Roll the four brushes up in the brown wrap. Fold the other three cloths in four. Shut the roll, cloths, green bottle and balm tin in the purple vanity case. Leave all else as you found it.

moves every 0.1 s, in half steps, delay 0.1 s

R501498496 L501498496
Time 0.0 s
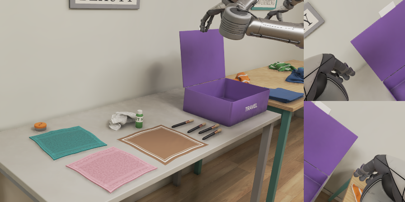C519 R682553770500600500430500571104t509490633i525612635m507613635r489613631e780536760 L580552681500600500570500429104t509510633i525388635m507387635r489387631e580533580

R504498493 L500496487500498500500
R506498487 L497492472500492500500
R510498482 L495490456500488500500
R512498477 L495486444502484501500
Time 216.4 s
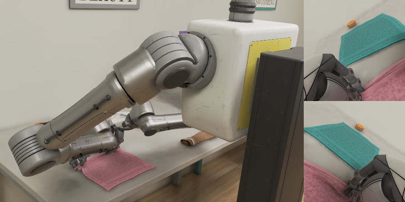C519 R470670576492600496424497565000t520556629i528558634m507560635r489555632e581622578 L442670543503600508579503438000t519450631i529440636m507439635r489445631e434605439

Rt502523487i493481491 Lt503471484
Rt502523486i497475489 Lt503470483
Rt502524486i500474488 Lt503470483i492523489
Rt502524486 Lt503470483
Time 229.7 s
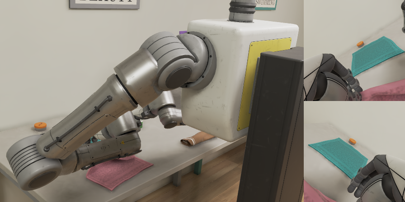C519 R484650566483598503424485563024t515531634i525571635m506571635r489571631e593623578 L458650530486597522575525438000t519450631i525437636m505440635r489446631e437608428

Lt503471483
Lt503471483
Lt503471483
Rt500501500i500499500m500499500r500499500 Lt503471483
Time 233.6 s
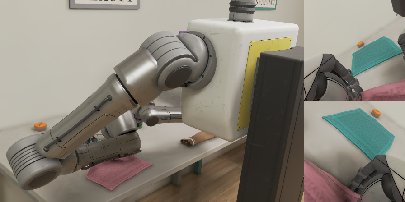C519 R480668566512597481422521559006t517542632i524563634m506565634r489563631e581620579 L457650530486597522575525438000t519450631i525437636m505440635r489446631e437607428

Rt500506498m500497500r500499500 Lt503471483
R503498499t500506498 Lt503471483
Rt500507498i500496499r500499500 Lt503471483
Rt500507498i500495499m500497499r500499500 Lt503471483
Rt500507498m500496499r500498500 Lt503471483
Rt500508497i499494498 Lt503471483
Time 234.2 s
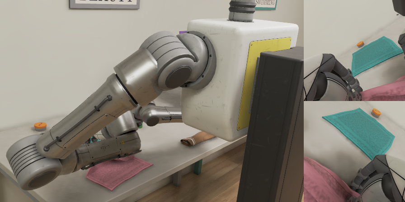C519 R480668566512597481422521559002t518545632i524562634m507563635r489559631e581620579 L458650530486597522575525438000t519450631i525437636m505440635r489446631e437607428

Rt500508497 Lt503471483
Rt500509497m500496498r500499500 Lt503471483
Rt500509497 Lt503471483
Rt500509497i500494498 Lt503471483
Rt500509497 Lt503471483
Rt500509497 Lt503471483
R503492499501500503500t500509497i499493498m499495499r500499500 Lt503471483
R504482499504500506500t500509497 Lt503471483
R507470498508500509500t500509496 L503498499t503471483
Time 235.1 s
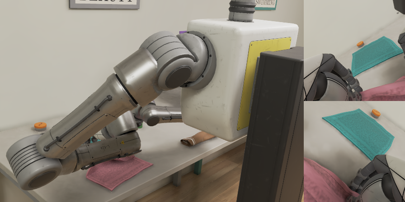C519 R480667566510598482422519559001t518545632i524562634m506562635r489559631e582621580 L457650530486597522575525438000t519450631i525437636m505440635r489446631e437607428

R510462495510502514500t500510496i499493498m500495498r500499500 Lt503471483
R510458495512502516500t500510496 L503498497t503471483
R510460495512502516500t500510497i499493498 Lt503471483
R518460491513504517500t500511496m500495498 L506498496t503471483
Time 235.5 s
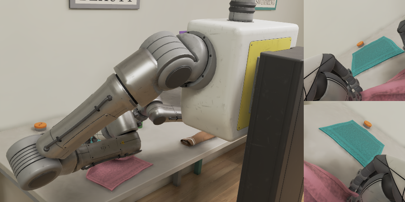C519 R481659566499599490421506561001t518545632i524561635m506562635r489558631e586622579 L458650530486597522575525438000t519450631i525437636m505440635r489446631e437608428

R525460487515504518500t500511496i499492497r500499500e531506495 L508498494502500501500t503471483
R531464481515504518500t500511496e537508491 L514500490t503471483
R537472476515504519500t500511496e543514485 L517500487503500503500t503471483
R540486473515504519500t500511496e547516478 L519502485503500505500t503471483
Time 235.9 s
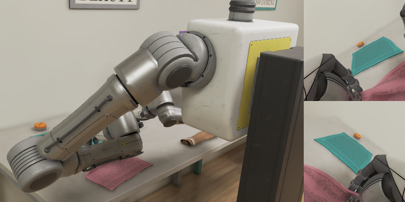C519 R487651563486599501423488563001t518545632i524562635m506562635r489557631e595624576 L460650528485596523574526439000t519450631i525437636m505440635r489446631e438609427

R541500471513502517500t500511496e550516474 L523506482503500505500t503471483
R542510469512500514500t500510496 L528510478504500506500t503471483
R542514469512500514500t500510496 L532516473506502508500t503471483
R542518469512500514500t500510496 L535518471508502509500t503471483e519516479
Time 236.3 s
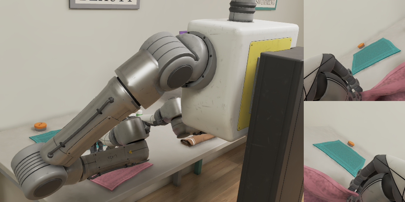C519 R495652557474596511426473562000t518545632i524562635m506562636r489557631e606627570 L465653524481595526573531439000t519450631i525437636m505440635r489446631e442612423

R539520471511500512500t500510496 L532518473508500509500t503471483e519514481
R531520474507500511500t500510496 L529516476506500506500t503471483e520514483
R525518481506500508500t500510496 L523514480504500506500t503471483e515512486
R516512488t500510496 L514510488t503471483
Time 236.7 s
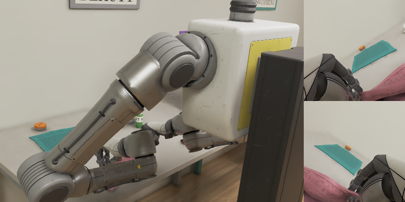C519 R501656552467593517429464560000t518545632i524562635m506562636r489557631e615628565 L471656519476592531571538441000t519450631i525437636m505440635r489446631e446615420

Rt500510496 L506504494501500503500t503471483
Rt500510496 Lt503471483
Rt500510496 Lt503471483
Rt500510496 Lt503471483
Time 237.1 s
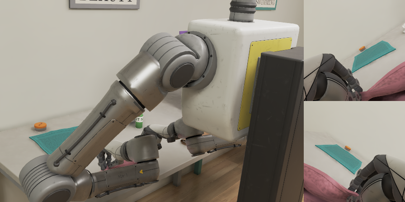C519 R502657551467593517429463560000t518545632i524562635m506562636r489557631e616629564 L471657518475592531570539441000t519449631i525437637m505440635r489446631e447616419

Rt500510496 Lt503471483
Rt500510496 Lt503471483
Rt500510496 Lt503471483
Rt500510496 Lt503471483
Rt500510496 Lt503471483
Rt500510496 Lt503471483m500512494
Rt500510496 Lt503471483
Rt500510496 Lt503471483
Rt500510496 Lt503471483
Rt500510496 Lt503471483
Rt500510496 Lt503471483
Rt500510496 Lt503471483
Rt500510496 Lt503471483
Rt500510496 Lt503471483
Rt500510496 Lt503471483
Rt500510496 Lt503471483
Rt500510496 Lt503472483
Rt500510496 Lt503472483
Rt500510496 Lt503472483
Rt500510496 Lt503472483
Rt500510496 Lt503472483
Rt500510496 Lt503472484
Rt500510496 Lt503472484
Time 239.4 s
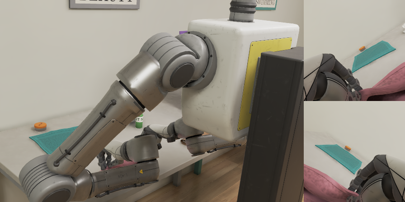C519 R502657552467593517429463560000t518545632i524562635m506562636r489557631e616629564 L471657518475592531570539441000t519448631i525437637m505441635r489446631e447616419

Rt500510496 Lt503472484
Rt500510496 Lt503472484
Rt500510496 Lt503472484i495528487
R503502499505500504500t500510496 L503502499503500503500t503472484
R504506501510500509500t500510496 L504506499506498508500t503472484
R508512502512500514500t500510496 L507512498508498513500t503472484
R510516503515500518500t500510496 L509516497511496518500t503472483
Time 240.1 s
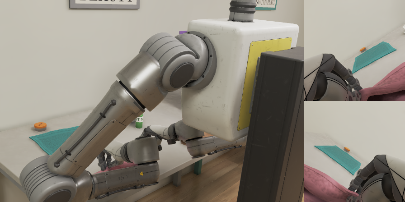C519 R502657552463590522431458558000t518545632i524562635m506562636r489557631e619629563 L471658518471590533569544443000t519448631i526436637m505441635r489446631e449617419

R510520501517498518500t500510496e520496496 L510518495513496519500t503472483
R508520502517498518500t500510496e515496501 L509520497513496519500t503472483
R506520502515498518500t500510496e511498499 L508520496513498517500t503472483
R506522502514500515500t500510496e507498498 L508520496512498516500t503472483
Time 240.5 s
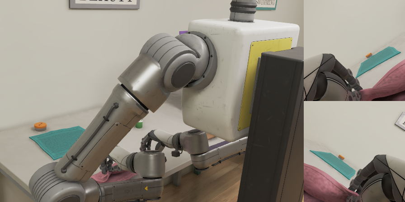C519 R503662553450580533437441551000t518545632i524562635m506562636r489557631e622628562 L473662518458580541563559450000t519448631i526436637m505441635r489446631e454621419

R505522504512500514500t500510496e503500499 L506520496512496516500t503472483
R505520504512500514500t500510496 L507520498512496516500t503472484
R504518501511498512500t500510496 L507518498508498513500t503472483
R504514499508498509500t500510496 L505514497506498508500t503472483
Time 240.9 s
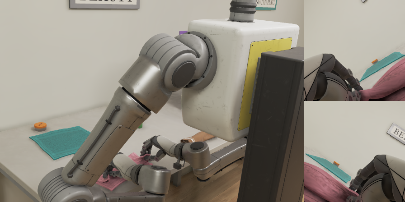C519 R503666554444573539443431546000t518546632i524562635m506562636r489557631e622628561 L473665518449572546557569456000t519448631i526436637m505441635r489446631e458625421

R503508499504500506500t500510496 L503508497504500506500t503472484
R501502498501500503500t500510496 Lt503472484
Rt500510496 L501500498500500500500t503472483
R502498501t500510496 Lt503472483m501512494r500501500
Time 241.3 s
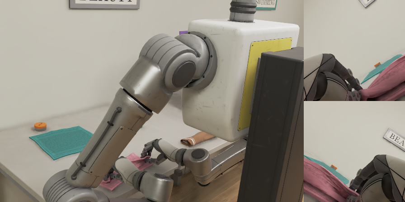C519 R503667554441569541445428543000t518546632i524562635m506562636r489557631e622629561 L474667517446569548555572458000t519447631i526436637m505441635r489446631e459625421

R502498501t500510496 Lt503472483
Rt500510496 Lt503472483
Rt500510496 Lt503472483
Rt500510497 Lt503473484
Rt500509497i499492497 Lt501482491i496522491m500508496r500498500
Rt500509497 Lt499499500i498511496m500503499r500494500
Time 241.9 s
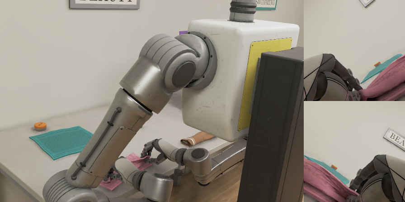C519 R504667554441570541445428543000t518546632i524562635m506562636r489557631e622628561 L473667517446570548555572458000t519448631i526436637m506441635r489447631e459625421

R500496500t500504499i499495498m500496498r500502500 L503498499t498512503i498503498m500498500r500491500
R500494500t499496501i500499500m500500499r500506500 L503496499t498513503i498504498m500499499r500494500
R503494499t498491502i500503500m500503499r500508500 Lt497518504i498502498m500496499r500494500
R503494499t498491502 L501496498i499501499m500498500r500498500
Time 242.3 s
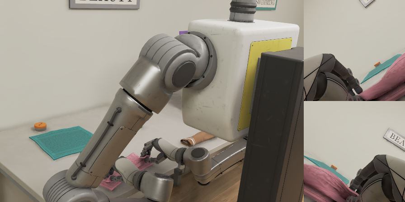C519 R503666554441570541445428543004t517542633i524562635m506563635r489562631e622628561 L474667517446570547555572458005t517460634i525439635m506439635r489438631e459625421

R503494499t498490501i500505500m500505500r500506500 L503496497i500495500m500495500r500495500
R503494497t499495501i500502501m500502501r500503500 L504494495t500500499i500497500m500498500r500498500
R504494495t499495500i500504500m500504500r500504500 L504494495t500501499i500494500m500495500r500495500
R504494493t500498500i500502500m500502500 L506496494t500499499i500498500m500499500r500499500
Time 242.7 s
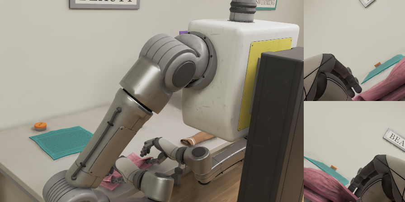C519 R504665554441570541445428543018t516533634i524567636m506567635r489568631e623628561 L474666517446570547555572458014t516465634i525435635m506434635r489434631e459625420

R506494494t500497500i500504500m500503500r500504500 L509496492t499503500i500496500m500496500r500496500
R509494492t500499500i500502500r500502500 L509496490e499498502
R513494487498500499500t500498500i500502500m500502500r500502500 L513494487t499504500i500496500m500496500r500496500
R518494483497500497500 L516494482499500497500t500502500m500498500
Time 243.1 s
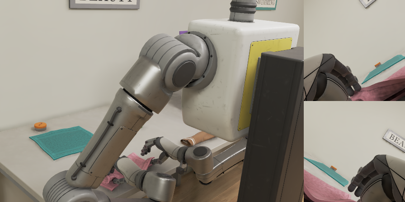C519 R505664552441570540445429544023t515531634i524570635m506570635r489571631e624628560 L476665515446570548555572458021t515468634i525431635m506430635r489430631e459625420

R521494480496500494500 L522496478496500494500t500502500m500498500
R522494478496500494500i500501500m500501500r500501500 L525494475494500492500r500499500
R519492481494500492500 L521494480492500491500
R513492485493500489500t500499500i500501500m500501500 L513492485492500491500t500501500i500499500m500499500r500499500
